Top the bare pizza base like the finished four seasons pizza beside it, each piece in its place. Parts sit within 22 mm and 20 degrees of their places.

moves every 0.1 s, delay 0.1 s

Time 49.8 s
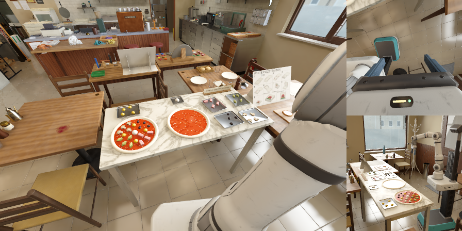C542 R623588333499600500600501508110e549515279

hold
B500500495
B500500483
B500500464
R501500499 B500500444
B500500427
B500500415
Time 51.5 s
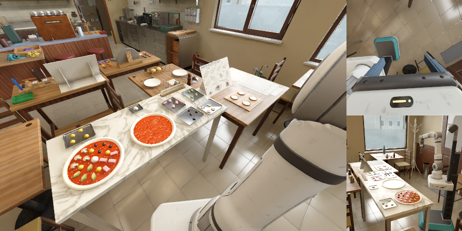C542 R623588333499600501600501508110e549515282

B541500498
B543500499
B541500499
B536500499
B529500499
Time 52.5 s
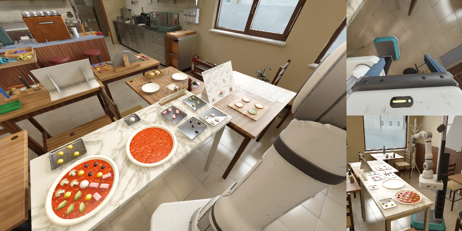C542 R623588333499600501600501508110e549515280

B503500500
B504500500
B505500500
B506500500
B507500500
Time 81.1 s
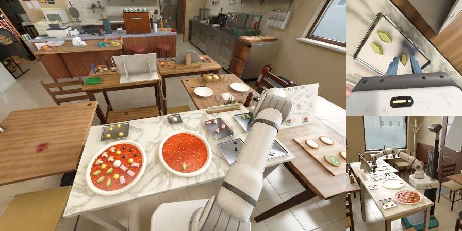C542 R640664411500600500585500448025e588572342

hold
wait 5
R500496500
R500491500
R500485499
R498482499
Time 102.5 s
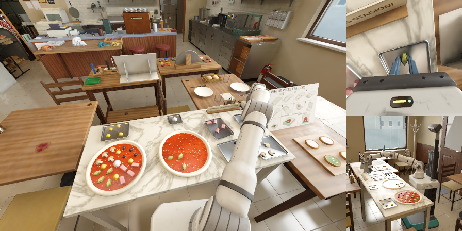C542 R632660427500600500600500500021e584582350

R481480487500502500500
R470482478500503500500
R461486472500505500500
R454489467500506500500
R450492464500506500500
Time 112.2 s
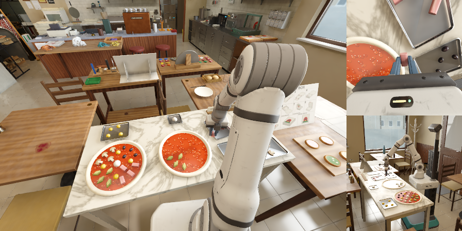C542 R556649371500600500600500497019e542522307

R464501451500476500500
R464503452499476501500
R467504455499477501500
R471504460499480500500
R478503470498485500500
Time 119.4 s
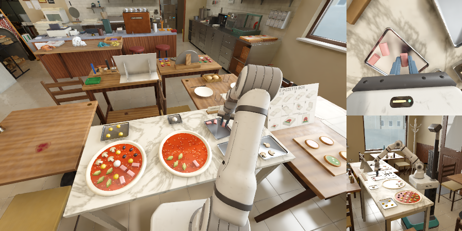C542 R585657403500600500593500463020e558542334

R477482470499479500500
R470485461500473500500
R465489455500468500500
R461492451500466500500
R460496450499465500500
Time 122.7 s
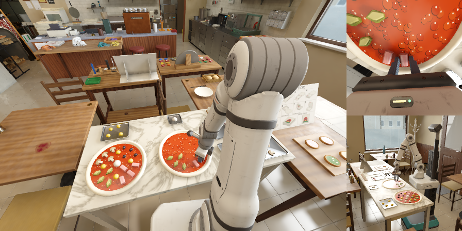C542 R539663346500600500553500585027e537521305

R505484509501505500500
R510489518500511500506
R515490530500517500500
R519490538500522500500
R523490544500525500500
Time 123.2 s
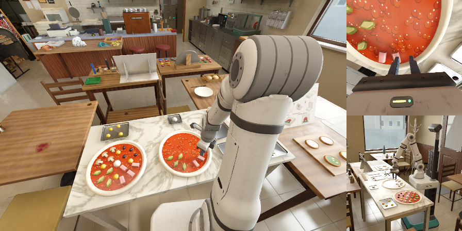C542 R545656356500600500568500573027e539521305

R526491549500527500500
R527494551500527499500
R526497550500527499500
R526500550501528500500
R526503550501528500500
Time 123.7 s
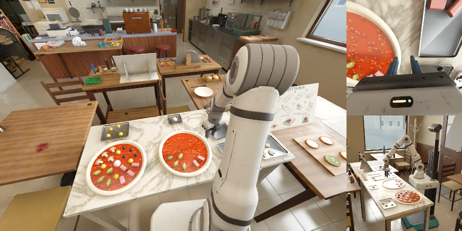C542 R559652382500600499595500531033e546529320

R526506550500527500500
R525508549500527500500
R524509546501525499500
R521509540501522499500
R516507530501517500500
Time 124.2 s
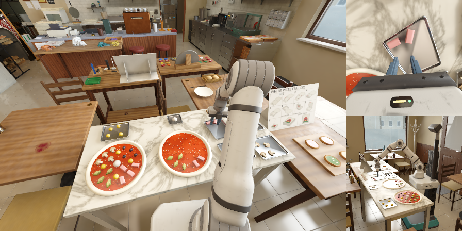C542 R573656408500600499598500482033e553544338

R511505520501512500500
R505505510501506500500
R501506503
R500504500
hold
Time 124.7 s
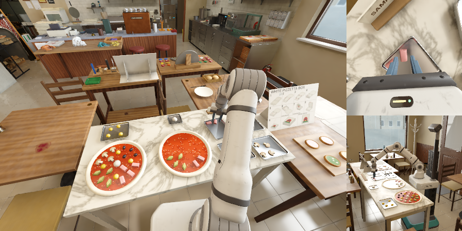C542 R577660416500600500594500467033e555549342

hold
R499500500
hold
hold
R500506500
R501511500500501500500
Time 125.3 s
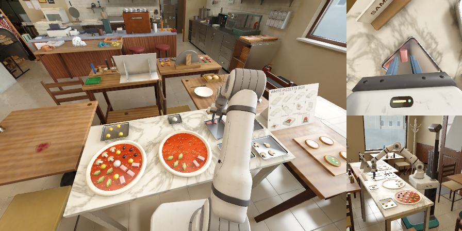C542 R577661416500600500595500467033e555549342

R500511500
R500507500
R500503499
hold
hold
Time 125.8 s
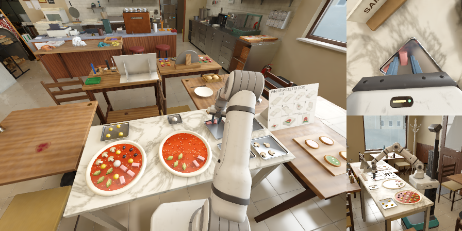C542 R577664416500600500594500466033e555551343

R500500500500500500487
hold
hold
hold
hold
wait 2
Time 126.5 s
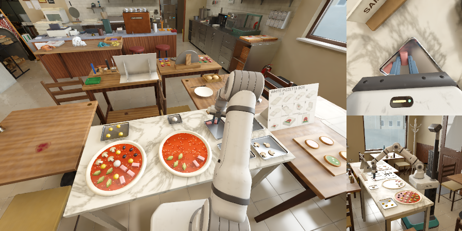C542 R577664416500600500594500466020e555551343

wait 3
R500496500
R500492500
R500486500
R499482498500499500500
R494479492500495500500
R487480483500489500500
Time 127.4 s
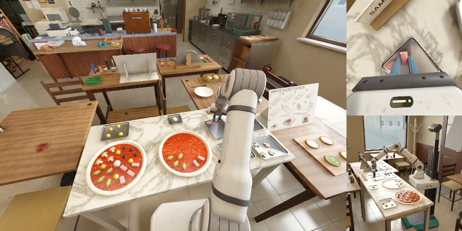C542 R576658415500600500595500468020e554547340

R480482473500483500500
R475485465500478500500
R471489459500475500500
R468492455499473500500
R467495454499473500500
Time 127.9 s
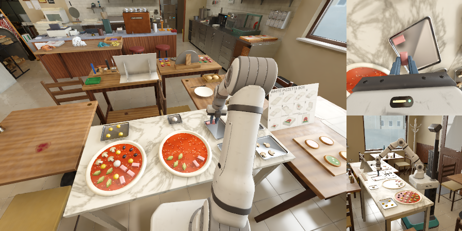C542 R563650398500600501600500505020e546532325

R466497454500473500500
R466499454500472500500
R467501454499472500500
R467503454499472500500
R467503455499473500500
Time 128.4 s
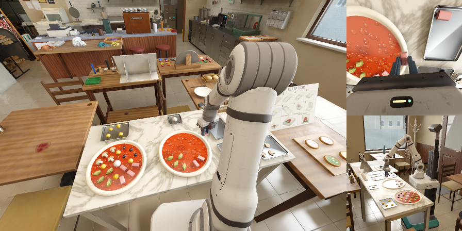C542 R545650373501600500584499555020e537522308

R470503458499475500500
R474504464499478500500
R480504473500483501500
R486503481500488501500
R493504490499494500500
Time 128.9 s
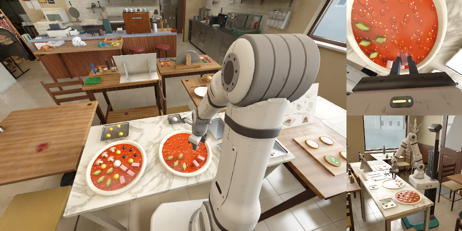C542 R531652354500600501555499583020e533518298

R498506498499498500500
hold
hold
hold
R500500500
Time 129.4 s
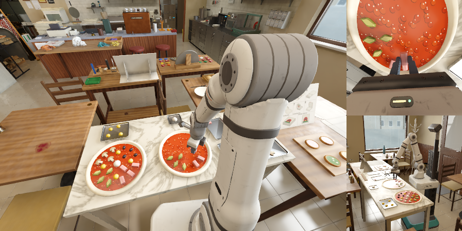C542 R529653353500600500552500585020e532519299

hold
hold
R500508500
R500517500
R500521500
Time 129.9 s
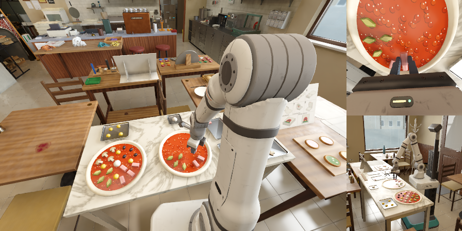C542 R529656353500600500552500585020e532520303

R500519500
R500513499
R500507499500500500507
R500503500
hold
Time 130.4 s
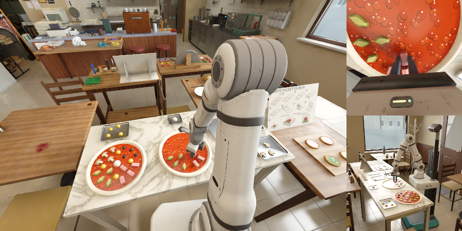C542 R529663353500600500552500585021e532523309

hold
hold
hold
R500491500
R501484501
R505484508501503500500
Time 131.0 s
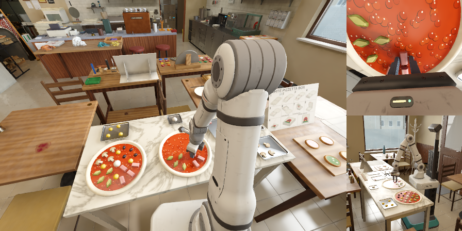C542 R530661353500600500552500585027e532521306

R511489519500507500518
R517490532500511500500
R522489540500514500500
R526490546500516500500
R528492551500518500500
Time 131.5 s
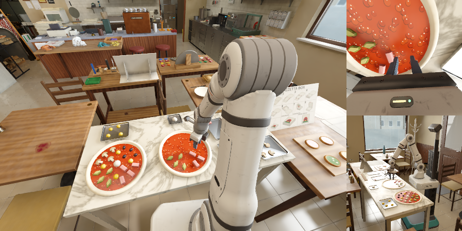C542 R538654368500600500567500574041e536523311

R529496553500518500500
R529500553501518500500
R529504552501518499500
R529507551500517499500
R526509548500516500500
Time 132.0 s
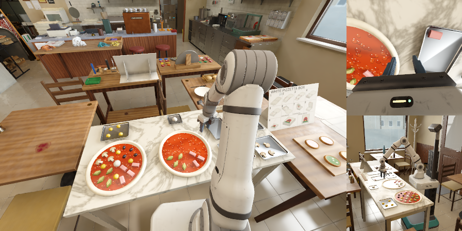C542 R554654396500600500588500548045e544535329

R523510542501514500500
R518508531501511500500
R512506521501508500500
R506506511
R501506503
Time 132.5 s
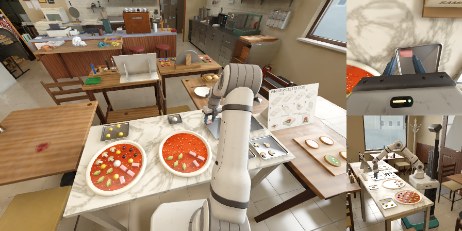C542 R564658413500600500596500528045e549545340

R499504500
hold
hold
hold
R501501499500501500500
R501503499
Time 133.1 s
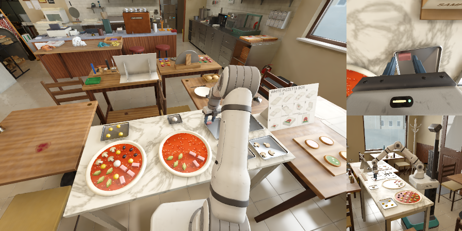C542 R564660414500600500596500528045e549546340

R501505499
R500506500
R500504500
hold
R502500501
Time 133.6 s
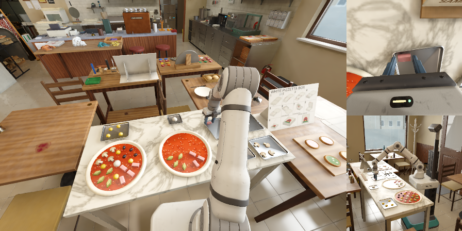C542 R564662414500600500596500527045e549547341

R504500501
R505500501
R505500501
hold
hold
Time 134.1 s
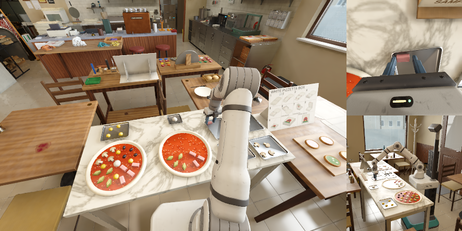C542 R566662414500600500596500527045e550547342

hold
R500502500
R500504500
R500506500
R500508500
R500508500500500499490
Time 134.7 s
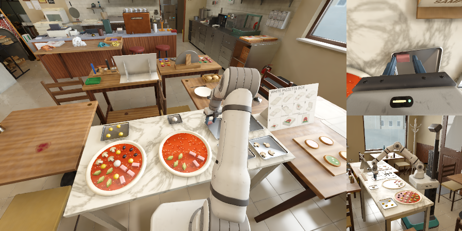C542 R566663414499600500596501527045e550548343

hold
hold
hold
hold
R500500500
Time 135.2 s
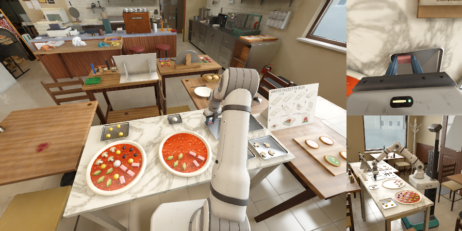C542 R566664414500600500596500527035e550548343

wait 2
R500496500
R500492500
R500486500
R500482498500501500500
R496479489500502500500
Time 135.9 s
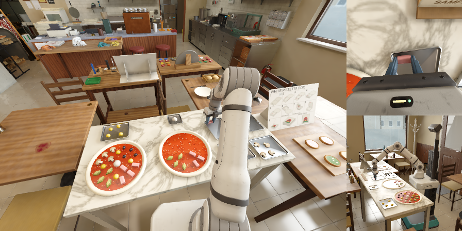C542 R566660414500600500596500527035e550546340

R491480478500504500500
R486481465500506500500
R482485454500508500500
R479489446499510500500
R477493441499510500500
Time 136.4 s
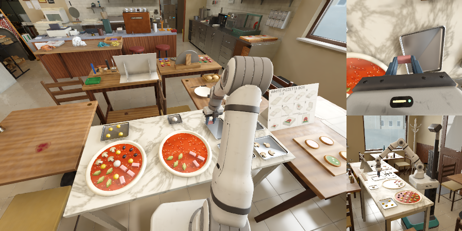C542 R559651397501600501599499517035e544531324

R476498440500510500500
R476501440500510501500
R478503445499510501500
R481504452499509500500
R486504464499506500500
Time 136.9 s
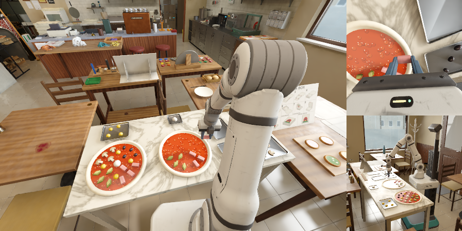C542 R547651366501600500600500497035e538521305

R490503475500504501500
R495505488
R498506497500501500500
R500505500
hold
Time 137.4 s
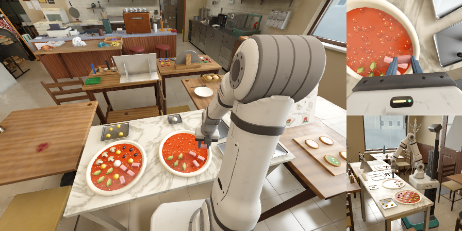C542 R543653357500600500600500492035e537520302

hold
hold
hold
R500508499
R500517498
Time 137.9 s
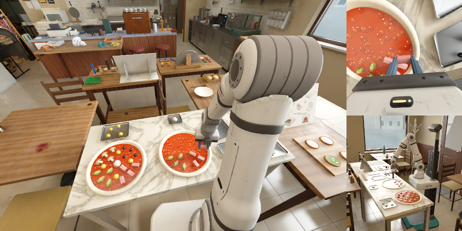C542 R543655357500600500600500492035e538520304

R500520499
R500518500
R500513499
R500508500500500500505
R500503500
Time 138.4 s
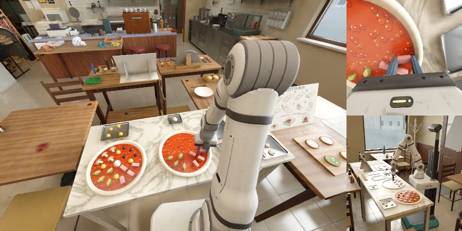C542 R543663357500600500600500492035e538523311

hold
hold
hold
hold
R500492500
R501484500500501500500
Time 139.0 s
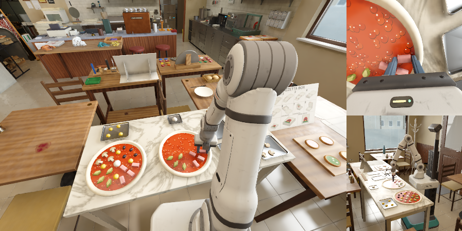C542 R543662356500600500600500492040e538523310

R509485501500506500500
R520491502499513500508
R532493505500522500500
R541491505500528500500
R548490505500532500500
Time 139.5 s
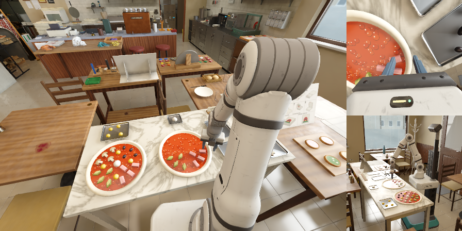C542 R556656358500600500593500462048e543521306

R552492506500535500500
R554493507500536500500
R554494507500536499500
R554496507500536499500
R553498507500536500500
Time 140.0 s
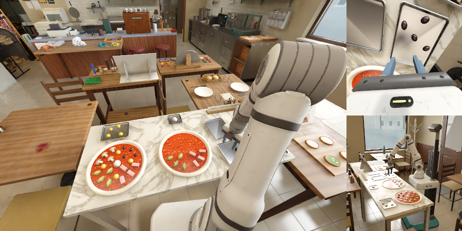C542 R585652361500600500549500413048e555524307

R554500507500535500500
R554502507500535499500
R553504507500536499500
R553505507500536499500
R554507507500535499500
